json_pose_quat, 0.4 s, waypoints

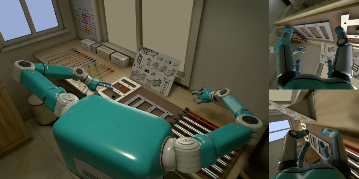R 644 -194 163, 38 77 -52, -82 2 -57, 40, tips 0 -27 123, 27 0 123, 0 27 123, -27 0 123. L 385 326 191, 30 -69 -66, 1 70 -72, 126, tips 0 72 123, 73 0 123, 0 -72 123, -73 0 123. Base. Camera -363 -321 946, 69 40 -61, 48 -88 -3
{"right": {"position": [0.644, -0.194, 0.163], "rotation": [0.483, -0.694, 0.525, 0.093], "gripper": 0.040, "thumb": [0.000, -0.027, 0.123], "index": [0.027, 0.000, 0.123], "middle": [0.000, 0.027, 0.123], "ring": [-0.027, 0.000, 0.123]}, "left": {"position": [0.385, 0.326, 0.191], "rotation": [0.143, -0.054, 0.910, -0.385], "gripper": 0.126, "thumb": [0.000, 0.072, 0.123], "index": [0.073, 0.000, 0.123], "middle": [0.000, -0.072, 0.123], "ring": [-0.073, 0.000, 0.123]}, "base": [0.000, 0.000, 0.000]}

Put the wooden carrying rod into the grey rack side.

{"right": {"position": [0.612, -0.224, 0.105], "rotation": [0.278, -0.814, 0.497, 0.111], "gripper": 0.041, "thumb": [0.000, -0.026, 0.122]}, "left": {"thumb": [0.000, 0.073, 0.123], "middle": [0.000, -0.073, 0.123]}, "base": [0.000, 0.000, 0.001]}
